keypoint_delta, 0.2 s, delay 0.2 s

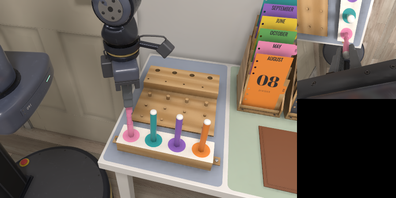R -54 372 397, 0 100 -1, 18 -1 -98, 15. Base. Camera 537, -1 69 73, 100 2 0

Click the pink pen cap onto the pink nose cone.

R499511500516499483483499517 B500500500
